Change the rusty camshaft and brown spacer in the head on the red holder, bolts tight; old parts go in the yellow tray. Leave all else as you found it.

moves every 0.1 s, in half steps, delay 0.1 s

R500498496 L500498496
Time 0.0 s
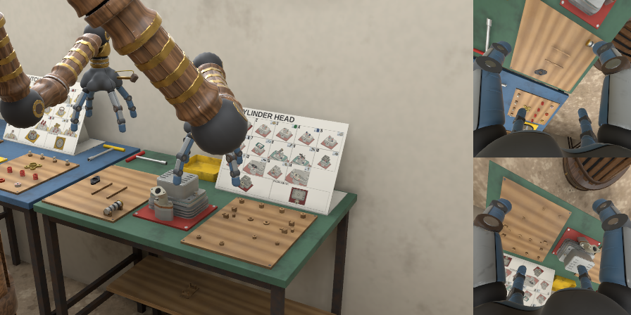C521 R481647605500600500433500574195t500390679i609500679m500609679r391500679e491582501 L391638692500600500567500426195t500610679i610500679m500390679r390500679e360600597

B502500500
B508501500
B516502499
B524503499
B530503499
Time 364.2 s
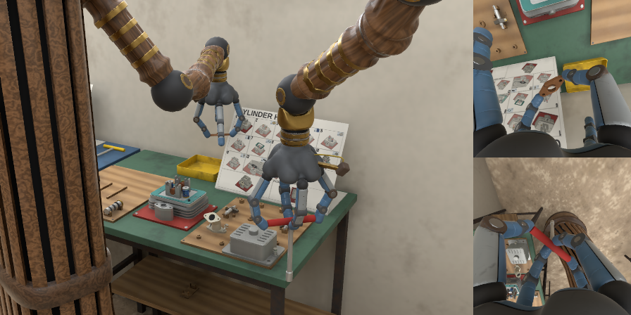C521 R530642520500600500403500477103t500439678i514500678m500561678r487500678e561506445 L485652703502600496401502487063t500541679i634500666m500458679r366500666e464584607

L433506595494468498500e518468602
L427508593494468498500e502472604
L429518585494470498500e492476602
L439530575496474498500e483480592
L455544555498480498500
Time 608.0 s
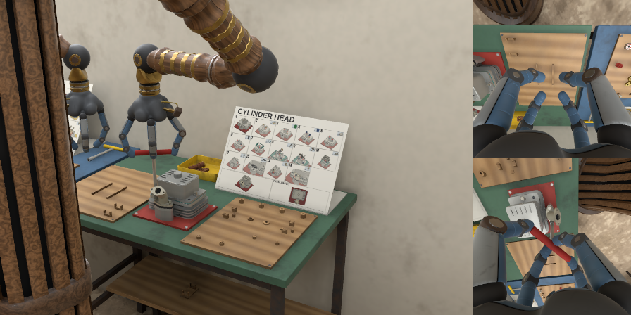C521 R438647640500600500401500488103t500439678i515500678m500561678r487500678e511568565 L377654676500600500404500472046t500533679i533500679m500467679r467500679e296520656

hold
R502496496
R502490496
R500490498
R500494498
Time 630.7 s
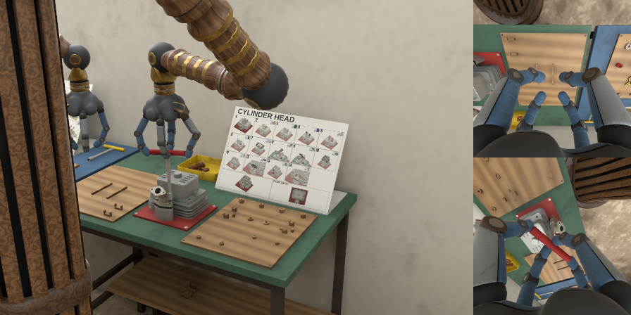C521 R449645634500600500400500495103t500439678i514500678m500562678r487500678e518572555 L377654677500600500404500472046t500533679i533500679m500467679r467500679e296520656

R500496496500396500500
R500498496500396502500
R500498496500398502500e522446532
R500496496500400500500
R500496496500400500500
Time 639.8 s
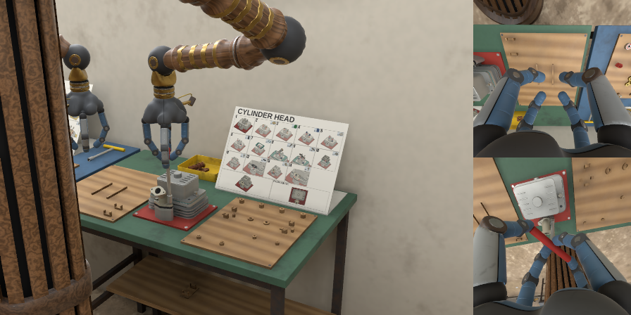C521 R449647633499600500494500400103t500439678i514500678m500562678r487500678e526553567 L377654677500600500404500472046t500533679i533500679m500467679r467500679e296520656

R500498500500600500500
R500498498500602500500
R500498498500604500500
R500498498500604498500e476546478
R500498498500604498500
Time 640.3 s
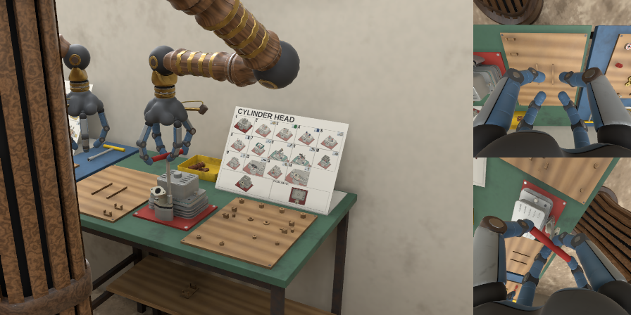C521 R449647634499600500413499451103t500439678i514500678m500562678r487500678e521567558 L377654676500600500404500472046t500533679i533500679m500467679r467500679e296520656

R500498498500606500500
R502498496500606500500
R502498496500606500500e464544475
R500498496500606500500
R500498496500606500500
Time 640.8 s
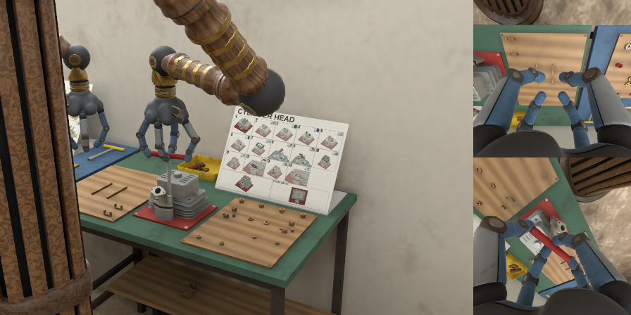C521 R450647634499600500413499549103t500439678i514500678m500562678r487500678e512581550 L377654676500600500404500472046t500533679i533500679m500467679r467500679e296520656

R500498496500606500500e456542477
R500498496500604500500
R500498496500604500500
R502500496500606498500e452532479
R500500494500606498500
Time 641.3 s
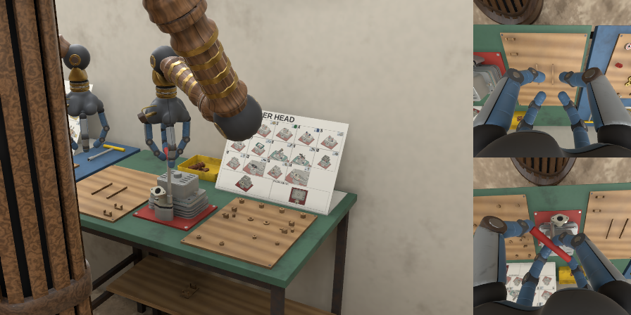C521 R450647634499600499497501600103t500439678i514500678m500562678r487500678e498592542 L377654677500600500404500472046t500533679i533500679m500467679r467500679e296520656

R500498494502606498500
R498498494502606498500e456522485
R498500494500606500500t501530491i466500475
R500500496500604500500
R498498494500600500500
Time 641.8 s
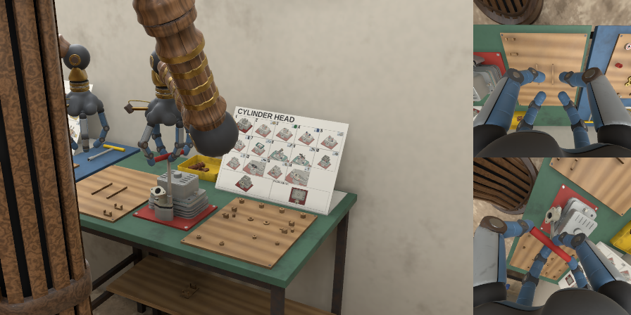C521 R450647633499600500584501555103t500439678i514500678m500562678r487500678e485599537 L377654676500600500404500472046t500533679i533500679m500467679r467500679e296520657

R498498494500600498500e472510494
R496498496500600498500
R498498496500600500500
R498498496500600500500
R498498496502572498500
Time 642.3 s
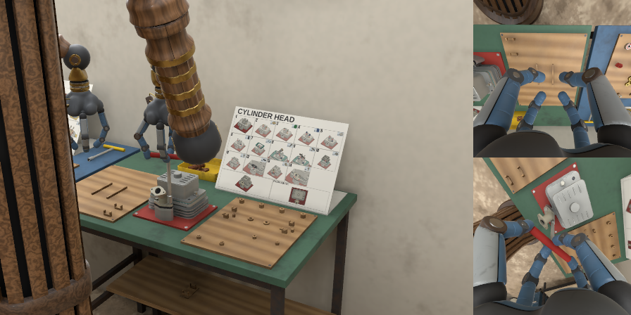C521 R449647633499600500592501461103t500439678i514500678m500562678r487500678e477602535 L377654677500600500404500472046t500533679i533500679m500467679r467500679e296520657

R498496496502524498500
R500492498500494500500
R502488498
R502486498500474500500e516492510
R500490498502434500500e524490512
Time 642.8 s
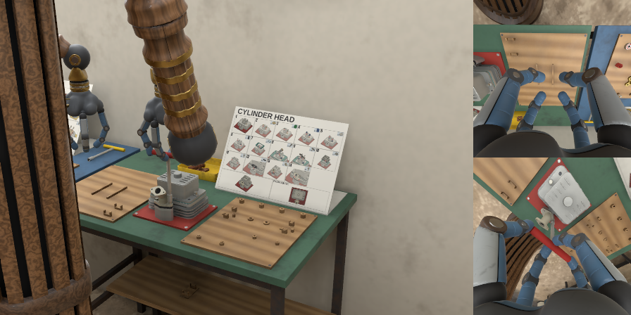C521 R449646633499600500592501460103t500439678i514500678m500562678r487500678e477601535 L377654677500600500404500472046t500533679i533500679m500467679r467500679e296520657

R502494498502408500500e528490512
R502496496500402500500
R504496498500400500500
R502498498500398500500e538484517
R500498498500396500500
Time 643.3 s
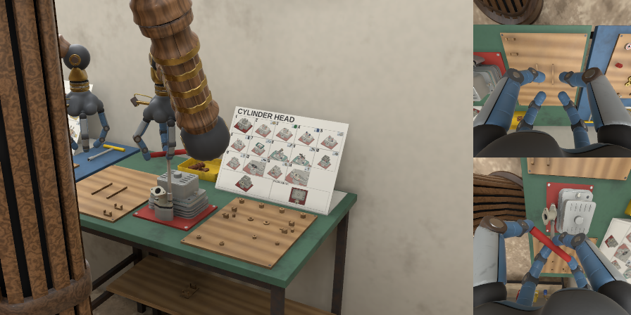C521 R450645633500600500586500551103t500439678i514500678m500562678r487500678e485599537 L377654676500600500404500472046t500533679i533500679m500467679r467500679e296520657

R502496500500396500500
R502496500500396500500e546474523
R500498498500396500500
R500498500500396502500
R498496500500396502500e550464531
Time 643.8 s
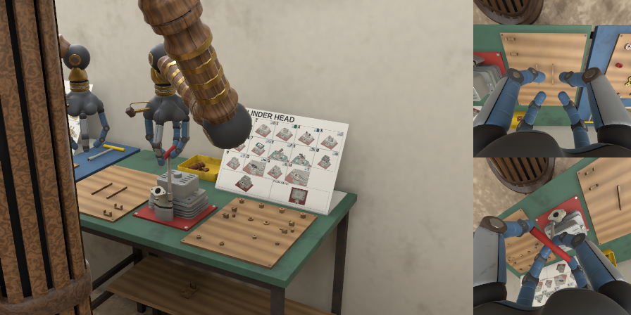C521 R450646634500600500502500600103t500439678i514500678m500562678r487500678e498593542 L377654676500600500404500472046t500533679i533500679m500467679r467500679e296520656

R498496498500396500500
R500498498500396500500
R498496498500396500500e545454535
R498496498500396500500
R498496498500396500500
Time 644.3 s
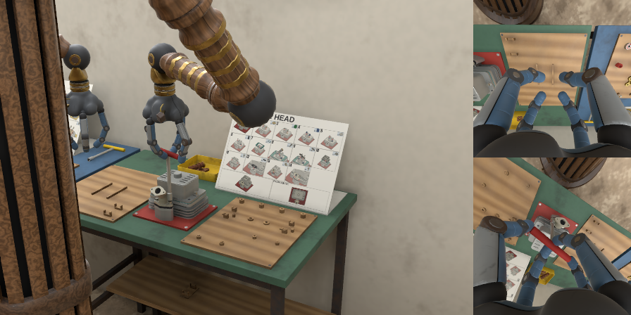C521 R449645634500600501416500555103t500439678i514500678m500562678r487500678e511581550 L377654677500600500404500472046t500533679i533500679m500467679r467500679e296520656

R498496498498396502500
R498496496498396502500e535446537
R498498496500396500500
R498496496502396500500
R498496496500396502500
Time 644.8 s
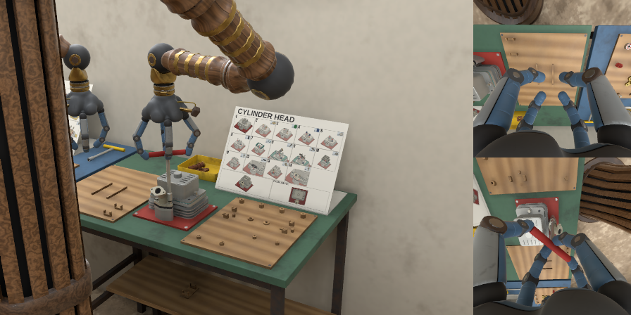C521 R449646634500600500409500458103t500439678i514500678m500562678r487500678e521567558 L377654677500600500404500472046t500533679i533500679m500467679r467500679e296520656

R500496496500396500500e521446534
R500496494500396500500
R500496494500398500500
R500498496500400502500
R500498496500414502500e508456526
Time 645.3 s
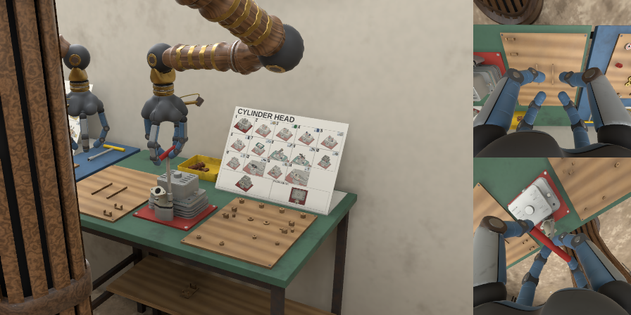C521 R449646634500600500486500401103t500439678i514500678m500562678r487500678e526554566 L377654677500600500404500472046t500533679i533500679m500467679r467500679e296520656

R500500496500452500500
R500502496
R500506496
R502508496
hold
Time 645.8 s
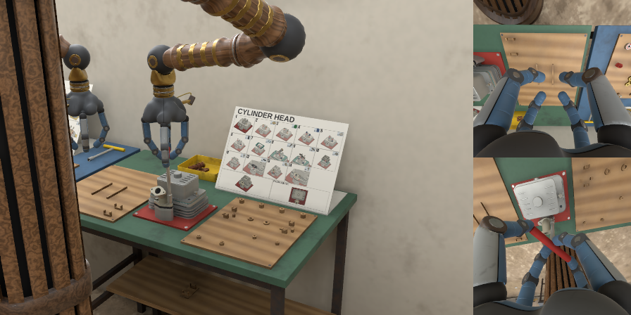C521 R449647633500600500507500400103t500439678i514500678m500562678r487500678e526551568 L377654676500600500404500472046t500533679i533500679m500467679r467500679e296520656

hold
R498498498500544502500
R498498498500586500500
R500498498500600500500
R500498498500602500500
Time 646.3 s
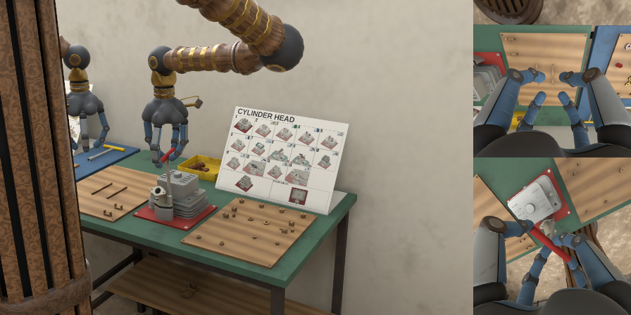C521 R449647634499600500456500410103t500439678i514500678m500562678r487500678e524559563 L377654677500600500404500472046t500533679i533500679m500467679r467500679e296520656

R500498498500604500500e478546478
R500498498500604500500
R500498498500604500500
R500500498500606500500
R500500498498606500500
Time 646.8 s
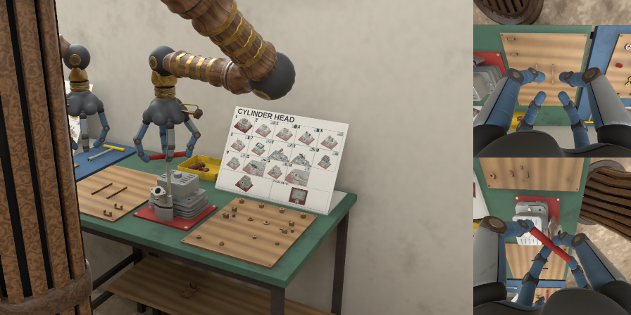C521 R449648634499600501401499490103t500439678i514500678m500562678r487500678e518573555 L377654676500600500404500472046t500533679i533500679m500467679r467500679e296520656

R500498496498606500500e464544479
R500498496500606500500
R500498496500606500500
R500498496500606500500
R500498496500604500500e454536477
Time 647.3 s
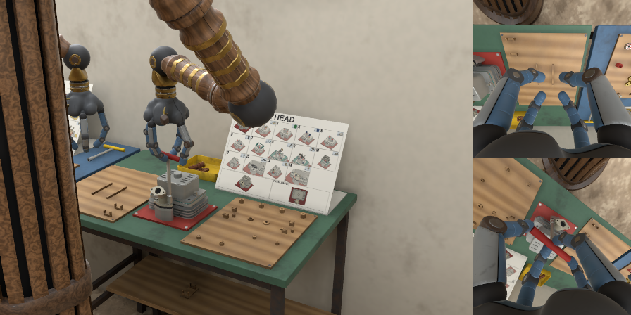C521 R450648634499600500440500580103t500439678i514500678m500562678r487500678e506586546 L377654677500600500404500472046t500533679i533500679m500467679r467500679e296520656

R500498496502604500500
R502500496502606498500
R500500494500606498500e452530483
R500500496500606500500
R500498496500606500500
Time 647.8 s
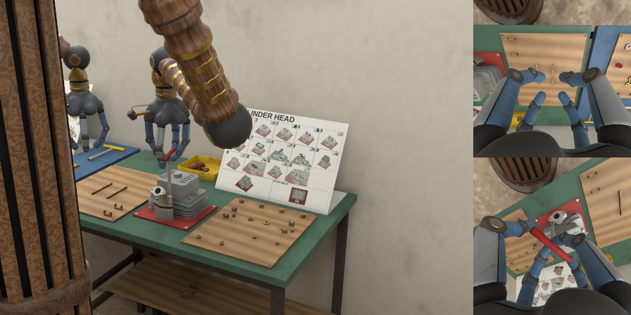C521 R450648634499600500537501593103t500439678i514500678m500562678r487500678e493596540 L377654676500600500404500472046t500533679i533500679m500467679r467500679e296520656

R498498494500606498500e458518489
R498498494500604498500
R498498494500602500500
R498498494500600500500e470510492
R496498496502600498500
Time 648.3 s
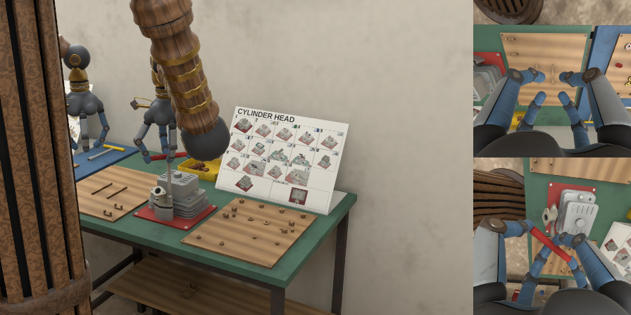C521 R450648633499600500598501519103t500439678i514500678m500562678r487500678e482600536 L377654676500600500404500472046t500533679i533500679m500467679r467500679e296520657

R496500496500600498500
R498498496500600500500
R500498496500572500500
R500496496502522500500
R500492498502494500500
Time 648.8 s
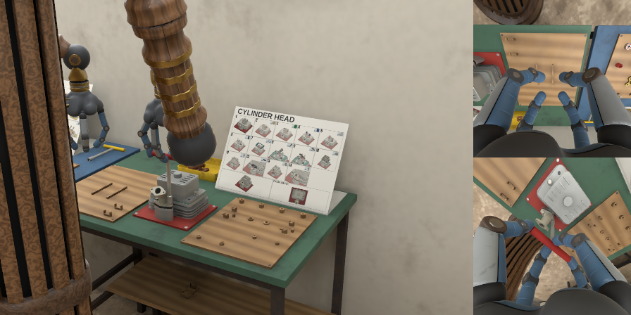C521 R449648633499600500587501451103t500439678i514500678m500562678r487500678e476602534 L377654677500600500404500472046t500533679i533500679m500467679r467500679e296520657

R500488498
R500486496500474500500e516492514
R500490496500434500500e526490514
R504494498500408500500e530488514
R502496498500400500500
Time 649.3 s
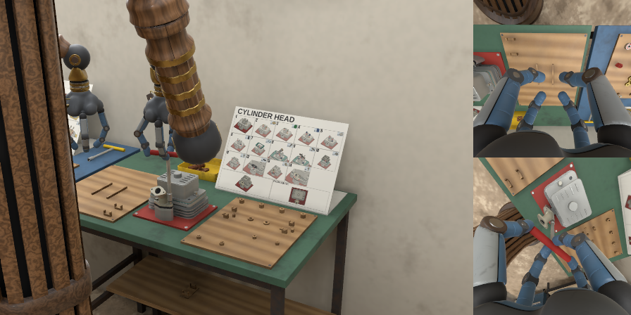C521 R449646633499600500600501494103t500439678i514500678m500562678r487500678e480601536 L377654677500600500404500472046t500533679i533500679m500467679r467500679e296520657

R502496500502400500500
R502498498500398500500e536484515
R502498498500396500500
R502496500500396500500e544478521
R500496500500396500500
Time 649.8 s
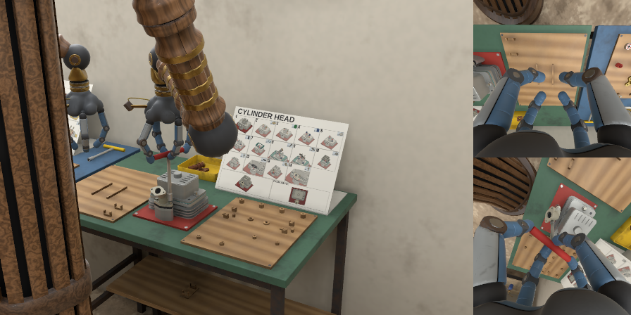C521 R450646634500600501559500581103t500439678i514500678m500562678r487500678e490597539 L377654676500600500404500472046t500533679i533500679m500467679r467500679e296520656

R500498498500396500500
R500498498500396502500e550468527
R500496498500396500500
R500496500500396500500
R498496500498396502500e547458535
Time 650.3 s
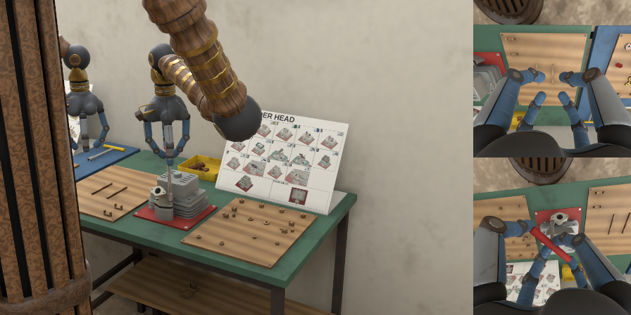C521 R450646634500600501463499593103t500439678i514500678m500562678r487500678e503589545 L377654676500600500404500472046t500533679i533500679m500467679r467500679e296520656

R498496498500396500500
R498496498500396500500
R498496498500396502500e541448535
R498496498500396502500
R500498496500396500500
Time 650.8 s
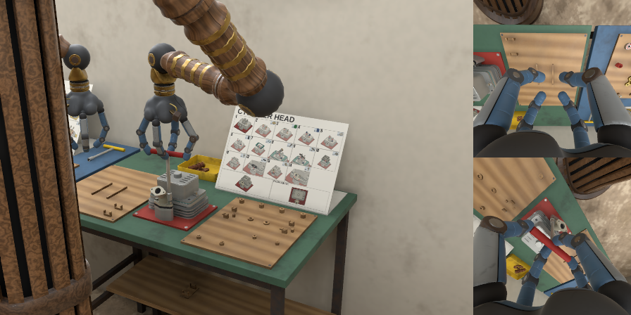C521 R449646634500600501402500517103t500439678i514500678m500562678r487500678e515576553 L377654677500600500404500472046t500533679i533500679m500467679r467500679e296520656

R498498496500396500500
R498496496500396500500e529446538
R498496496500396500500
R500496496500396500500
R500496494500396500500
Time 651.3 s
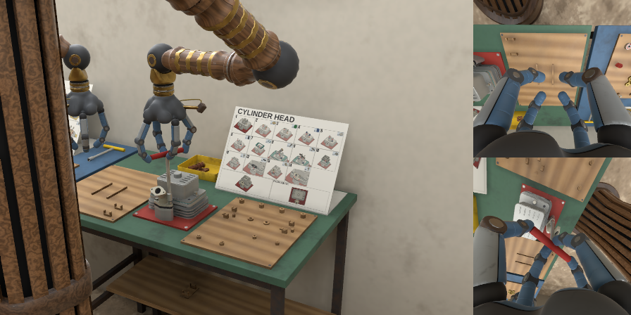C521 R449646634500600500433500426103t500439678i514500678m500562678r487500678e523562562 L377654677500600500404500472046t500533679i533500679m500467679r467500679e296520656

R500496494500398502500
R500496494500400502500e512448530
R500498496500414500500
R500500498500452500500
R500504496
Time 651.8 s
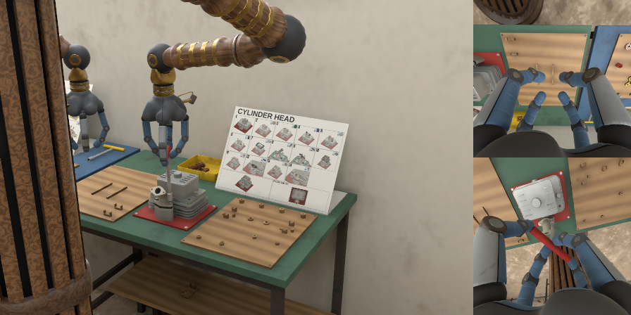C521 R449646634500600500507500400103t500439678i514500678m500562678r487500678e526551568 L377654677500600500404500472046t500533679i533500679m500467679r467500679e296520656

R500506496
R500506496
hold
R500500496
hold
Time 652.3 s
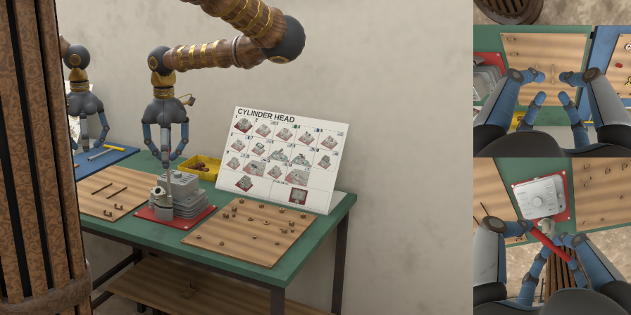C521 R449648633500600500507500400103t500439678i514500678m500562678r487500678e526552568 L377654676500600500404500472046t500533679i533500679m500467679r467500679e296520656

hold
R500498498500544500500
R500498500500586500500
R500498498500600500500
R500498498500602500500e484546476
R500498498500602500500
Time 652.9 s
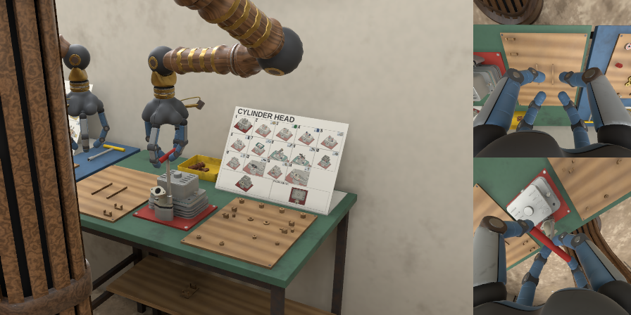C521 R449648634499600500447499415103t500439678i514500678m500562678r487500678e523562562 L377654676500600500404500472046t500533679i533500679m500467679r467500679e296520656

R500498498500602500500
R500500498500602500500
R500500498500602500500e470544476
R500498496500602500500
R500498496500602500500
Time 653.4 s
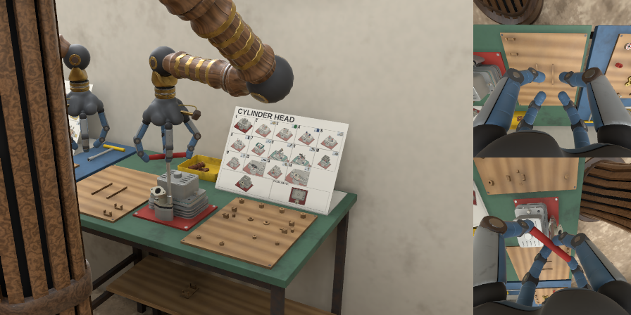C521 R449648634499600500400499497103t500439678i514500678m500562678r487500678e516575553 L377654676500600500404500472046t500533679i533500679m500467679r467500679e296520656

R500498498500602500500
R500498498500602500500
R500500496500600500500e458538479
R500500496500600500500
R500498496500602500500
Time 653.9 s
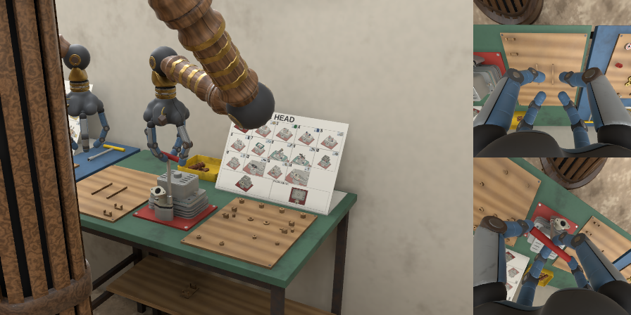C521 R450648634499600500443500582103t500439678i514500678m500562678r487500678e504588545 L377654676500600500404500472046t500533679i533500679m500467679r467500679e296520656

R500498496500602500500e454532479
R500498494502602498500
R500498494502602498500
R500498494500602500500e458522487
R500500496500602500500
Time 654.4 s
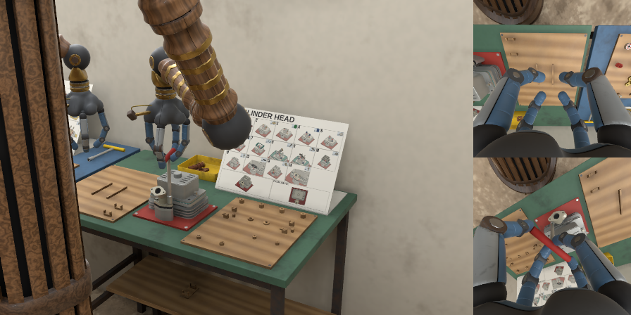C521 R450648634499600500537500593103t500439678i514500678m500562678r487500678e491596539 L377654676500600500404500472046t500533679i533500679m500467679r467500679e296520656

R500500494500600498500
R498498494500600498500
R498498496500602500500e470510494
R498498496500594500500
hold
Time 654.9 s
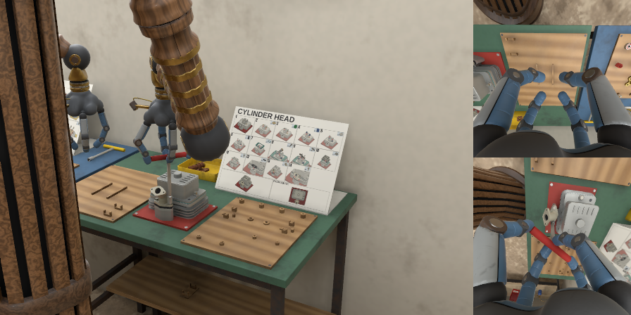C521 R450648633499600500598501521103t500439678i514500678m500562678r487500678e481600536 L377654676500600500404500472046t500533679i533500679m500467679r467500679e296520657

R498496496502504500500
R500490496502490500500
R500486496500488500500
R502486498500454500500
R502492500500416500500e532484518
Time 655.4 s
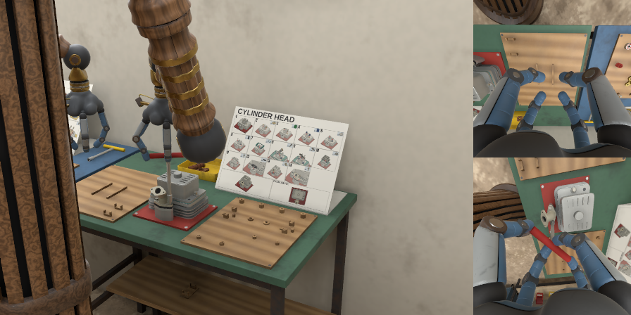C521 R449646633500600500598500519103t500439678i514500678m500562678r487500678e482600536 L377654676500600500404500472046t500533679i533500679m500467679r467500679e296520657

R502496498500400500500e540482519
R502496498500398500500
R500496500500398502500e542478521
R500496500500398502500
R500498498500398500500e548470525
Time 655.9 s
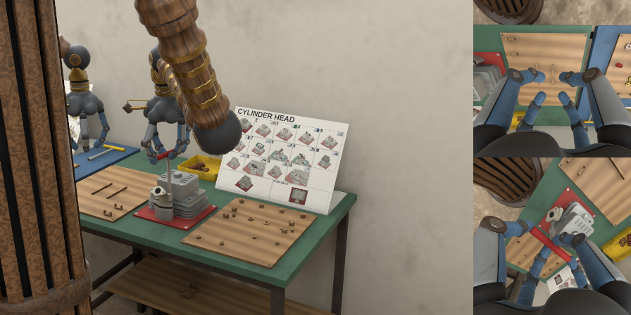C521 R450646634500600500541500591103t500439678i514500678m500562678r487500678e493595540 L377654676500600500404500472046t500533679i533500679m500467679r467500679e296520657

R498498498500398500500
R500498500500398500500
R500496500500398502500e548462531
R500496498500398502500
R500496498500400500500
